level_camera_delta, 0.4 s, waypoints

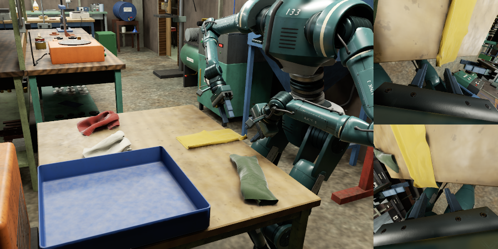R 176 480 1284, 28 74 -61, -30 67 68, 44. L 240 477 1121, -27 74 61, -29 -67 69, 42. Base. Camera 518, 1 37 93, 100 -2 0

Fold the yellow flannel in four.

R500509494500501500500 L498506508 B500500500
